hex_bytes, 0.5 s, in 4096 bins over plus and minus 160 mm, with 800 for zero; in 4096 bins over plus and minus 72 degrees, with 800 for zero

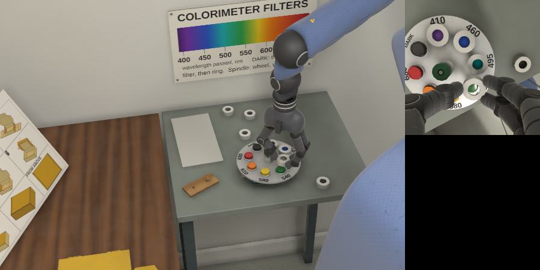R 164 1130 1247, 0 100 1, 90 0 -44, 26, tips 0 -25 176, 15 24 178, -15 23 178. Camera 1226, -3 64 77, 100 5 0

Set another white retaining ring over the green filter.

7A67E287880680781DEC5800800800800800800800800800
